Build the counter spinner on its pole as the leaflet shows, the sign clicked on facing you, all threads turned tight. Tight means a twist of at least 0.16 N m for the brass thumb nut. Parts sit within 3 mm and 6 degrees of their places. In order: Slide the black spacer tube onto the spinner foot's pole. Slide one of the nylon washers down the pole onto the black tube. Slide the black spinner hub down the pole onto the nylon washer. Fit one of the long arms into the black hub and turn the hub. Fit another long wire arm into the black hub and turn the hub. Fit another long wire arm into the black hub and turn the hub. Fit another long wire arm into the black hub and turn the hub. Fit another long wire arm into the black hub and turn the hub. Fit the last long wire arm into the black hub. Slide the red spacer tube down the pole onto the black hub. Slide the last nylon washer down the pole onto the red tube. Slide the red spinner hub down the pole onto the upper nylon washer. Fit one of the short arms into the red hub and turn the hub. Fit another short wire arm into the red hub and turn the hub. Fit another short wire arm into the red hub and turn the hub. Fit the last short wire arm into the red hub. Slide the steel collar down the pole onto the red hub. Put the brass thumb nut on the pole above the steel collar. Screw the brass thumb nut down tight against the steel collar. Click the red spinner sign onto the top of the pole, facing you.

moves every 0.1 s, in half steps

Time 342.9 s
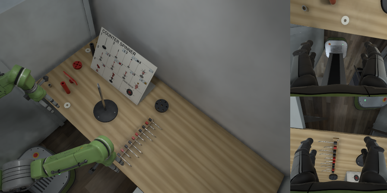C564 R472735280500600500416500554126t518426647i518574647m482574647r482426647e399689259 L384735351500600500584500446126t518574647i518426647m482426647r482574647e316689318

R498498499 L498498499
R500496500499496497500
R502494501497488497500
R508488501494474493500 L496500498
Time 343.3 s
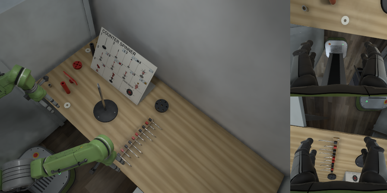C564 R473734280502600499413502549126t518426647i518574647m482574647r482426647e399689259 L384735351500600500584500446126t518574647i518426647m482426647r482574647e316689318

R516480502489460489500e505496509
R524474505486448488500e506496511
R527472507482440486500e507494514
R529472508479436487500e508498516
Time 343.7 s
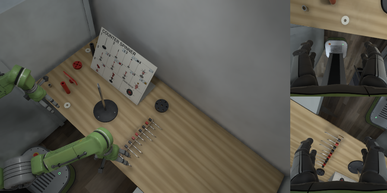C564 R478730281511599491402512516126t518426647i518574647m482574647r482426647e400688261 L384735351500600500584500446126t518574647i518426647m482426647r482574647e316689318

R529470508477434488500e507496516
R530470506473436491500e507488516
R529470508471436492500e505488515
R530472506468438493500e506498517
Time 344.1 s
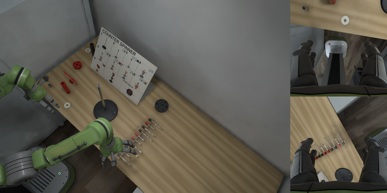C564 R485724282524595481407517466126t518426647i518574647m482574647r482426647e402685265 L384735351500600500584500446126t518574647i518426647m482426647r482574647e316689318

R527472507467438495500e505498515
R526474506469444496500e505494515
R524474505471450497500e504492512
R518482503475462498500
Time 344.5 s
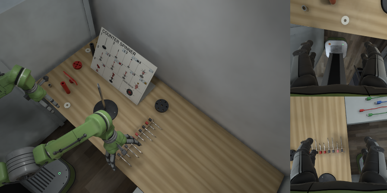C564 R493718283537588471433504426126t518426647i518574647m482574647r482426647e403684268 L384735351500600500584500446126t518574647i518426647m482426647r482574647e316689318

R510488502483476500500
R504492502492488499500
hold
R498498499500498500500
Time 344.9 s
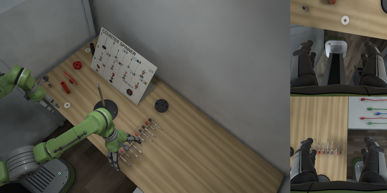C564 R494717284539587470439500421126t518426647i518574647m482574647r482426647e403684269 L384735351500600500584500446126t518574647i518426647m482426647r482574647e316689318

R496498498500500500500
hold
hold
B503499500
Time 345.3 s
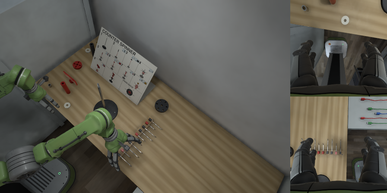C564 R494717284539587469439500421126t518426647i518574647m482574647r482426647e403684269 L384735351500600500584500446126t518574647i518426647m482426647r482574647e316689318

B510498500
B519495500
B529493500
B537491500
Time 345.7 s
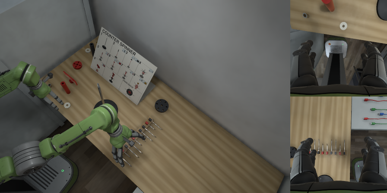C564 R500716289540587470439500421126t518426647i518574647m482574647r482426647e409684274 L390734356500600500584500446126t518574647i518426647m482426647r482574647e322689324

B544489500
B549488500
B552487500
B553487500
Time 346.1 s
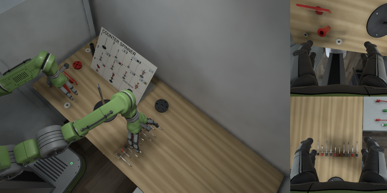C564 R517717305539587469439500421126t518426647i518574647m482574647r482426647e424684288 L407735372500600500584500446126t518574647i518426647m482426647r482574647e337689338

B552487500
B549488499
B544489499
B538491500
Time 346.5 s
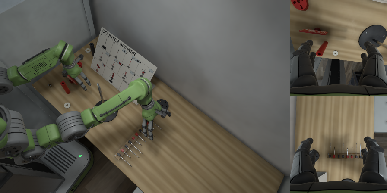C564 R532717319539587469439500421126t518426647i518574647m482574647r482426647e439684302 L422735386500600500584500446126t518574647i518426647m482426647r482574647e352689352

B529493500
B520495500
B511497500
hold
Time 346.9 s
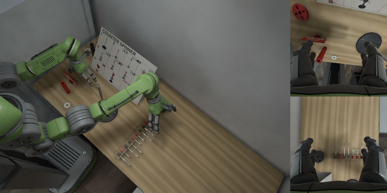C564 R538717324539587469439500421126t518426647i518574647m482574647r482426647e446684309 L428735392500600500584500446126t518574647i518426647m482426647r482574647e359689359

R495496496
hold
hold
hold
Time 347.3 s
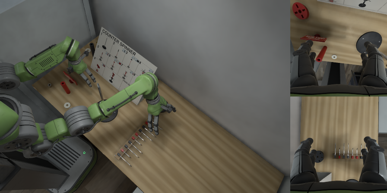C564 R537717324539587470439500421126t518426647i518574647m482574647r482426647e446684309 L427735391500600500584500446126t518574647i518426647m482426647r482574647e359689359

hold
hold
hold
hold
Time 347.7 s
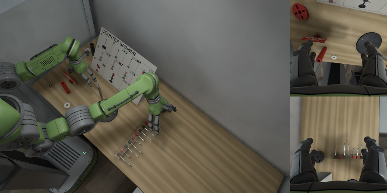C564 R538717324539587469439500421126t518426647i518574647m482574647r482426647e446684309 L428735391500600500584500446126t518574647i518426647m482426647r482574647e359689359

hold
Rt500503500i500497500m500497500r500503500 L497498503498492499500t500497500i500504500m500504500r500496500
Rt500509500i500491500m500491500r500509500 L497498507499482497500t500491500i500509500m500509500r500491500
Rt500512500i500488500m500488500r500512500 L495496513498466495500t500488500i500512500m500512500r500488500
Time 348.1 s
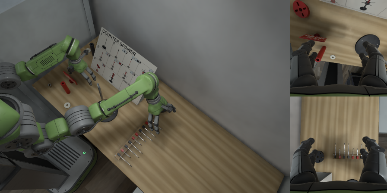C564 R538717324539587469439500421120t518432647i518568647m482568647r482432647e447684309 L427735392501600499589499454120t518568647i518432647m482432647r482568647e359689359

Ri500492500m500492500r500508500 L492494519496452494500t500489500i500511500m500511500r500489500
Rt500507502i500487503m500487503r500513503 L489492526494442493500t500492500i500511500m500511500r500489500
Rt500496500i500500499m500500499r500500499 L491492529493434495500t500494500i500511500m500511500r500489500
Rt500499499i500499499m500499499r500501499 L490492530491430494500t500495500i500511500m500511500r500489500
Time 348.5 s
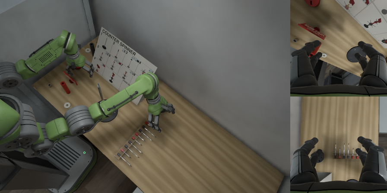C564 R537717324539587469439500421105t518437648i518558648m482558648r482442648e446684309 L426733398506600496600494497095t518557647i518446647m482446647r482554647e358692362

Rt500500498 L491490533491432496500t500495500i500511500m500511500r500489500
Rt500506501i500494501m500494501r500506501 L489488537491432496500t500493500i500511500m500511500r500489500
Rt500519502i500473501m500473501r500527501 L489488539490432498500t500492500i500511500m500511500r500489500
Rt500501500i500501500m500501500r500499500 L489488539488432497500t500491500i500512500m500512500r500488500
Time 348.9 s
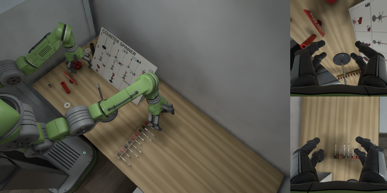C564 R537717324539587469439500421082t518448648i518546648m482546648r482454648e447684309 L425731405511599493588493546074t518549647i518459647m482459647r482541647e358694366

L489486539487430499500t500491500i500512500m500512500r500488500
L488486540487430499500t500491500i500505500m500505500r500495500
L489486543488432502500t500491500i500505500m500505500r500495500e507492526
L491486544488432504500t500489500i500503500m500503500r500497500e508488529
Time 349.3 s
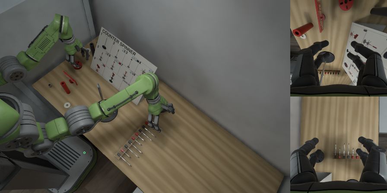C564 R537717324539587469439500421103t518441647i518559647m482559647r482441647e446684309 L423728414515598491554500584054t518537647i518467647m482467647r482533647e359694372

L491486544488432504500t500496499i500509498m500509498r500491498e508486529
L492488542486432503500t500485496i500525493m500525493r500475493e508486529
L491484544486432503500t500497500i500501500m500501500r500499500e507486531
L493486545487432505500i500494502m500494502r500506502e508488533
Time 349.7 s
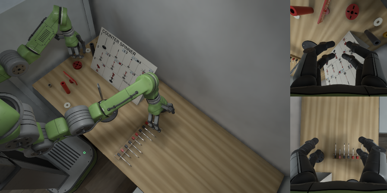C564 R537717324539587469439500421103t518440647i518559647m482559647r482441647e446684309 L422726424517598488507511599031t518527645i518480645m482480645r482520645e360691378

L493486543487432505500i500487503m500487503r500513503e511484532
L495486543486432507500e509480532
Re502496501 L495488543486432507500e512486535
L497488544488432508500
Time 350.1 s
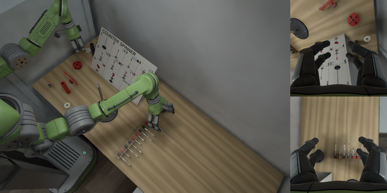C564 R537717324539587469439500421103t518440647i518559647m482559647r482441647e446683309 L422724432518598487463519591044t518530647i518470647m482470647r482530647e362688385

L498488542488432508500
L500490541487432510500e515480532
L501492539487432510500
L502490538489432511500
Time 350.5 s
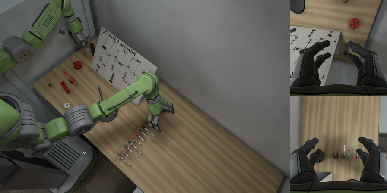C564 R537717324539587469439500421103t518440647i518559647m482559647r482441647e446683309 L422722442517598486419522554044t518530647i518470647m482470647r482530646e365684392

L505492536489432511500
L507494535489432511500
L508496533489432511500
L509496532491432511500
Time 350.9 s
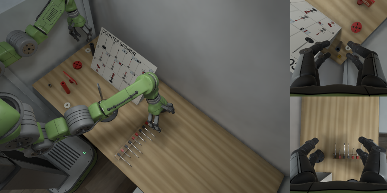C564 R537717324539587469439500421103t518440647i518559647m482559647r482441647e446683309 L424721450515598486402516506044t518530647i518470647m482470647r482530646e369681399

L511496532491430511500
L512498529493430512500
L513500527493432512500
L512500522493438512500
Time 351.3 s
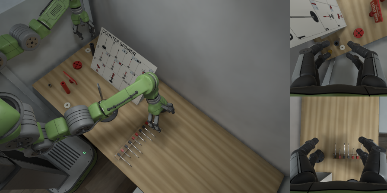C564 R537717324539587469439500421103t518440647i518559647m482559647r482441647e446683309 L428721457512598486410505457044t518530647i518470646m482470647r482530646e373676404

L511500520494446509500
L508500512498462506500
L504500506498476504500
hold
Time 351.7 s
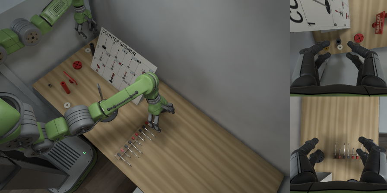C564 R537717324539587469439500421103t518440647i518559647m482559647r482441647e446683309 L430721459511598486423500436044t518530647i518470646m482470647r482530646e376671407

hold
hold
L496498498
hold
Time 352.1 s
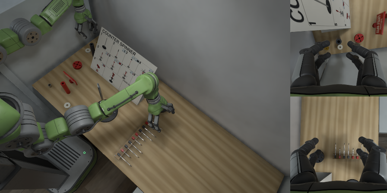C564 R537717324539587469439500421103t518440647i518559647m482559647r482441647e446683309 L430721459511598487423500436044t518530647i518470646m482470647r482530646e376671407

R494496500
hold
hold
L495498496500498500500
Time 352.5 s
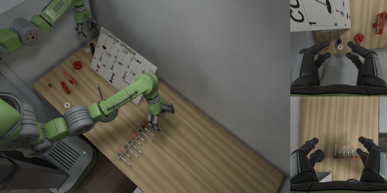C564 R537717324539587469439500421103t518440647i518559647m482559647r482441647e446683309 L430721459511598487423500436044t518530647i518470646m482470647r482530646e376671407

hold
hold
R498506499e505512504 L496506498e501500503
R498522499e505528504 L496522498e501516503
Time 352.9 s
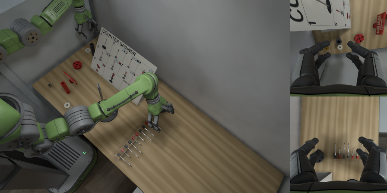C564 R537718324539587469439500421103t518440647i518559647m482559647r482441647e446684309 L430723459511598487424500435044t518530647i518470646m482470647r482530646e376671407

R496538498e504540502 L494538498e501534503
R496548498e502546501 L496548498e500542500
R498550499e502548501 L496550498e500542500
R498546499e501546503 L496546498e502540501
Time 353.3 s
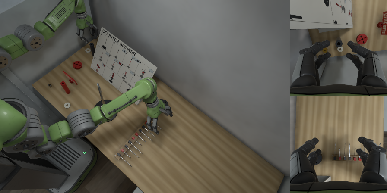C564 R537729324539587469439500421103t518440647i518559647m482559647r482441647e446693309 L430733459511598487424500436044t518530647i518470646m482470647r482530646e376680407

R496542498e503544503 L495542496e502540501
R496538498e501540503 L495538496e502538501
R496536498e503538503 L496536498e501536503
R496534498e503540503 L496534498e501536503
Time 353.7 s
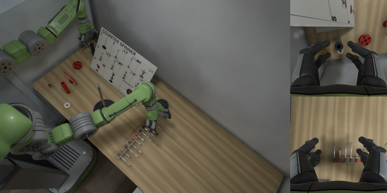C564 R537737324539587469439500421103t518440647i518559647m482559647r482441647e446702309 L430742459511598487424500436044t518530647i518470646m482470647r482530646e376689407

R498526499e505534504 L496526498e501532503
R498510499
hold
L495498496
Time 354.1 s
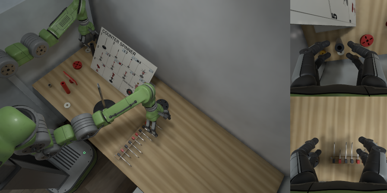C564 R537740324539587469439500421103t518440647i518559647m482559647r482441647e446707309 L430744460511598487424500435044t518530647i518470646m482470647r482530646e376693407

hold
hold
L500506496
L504514491
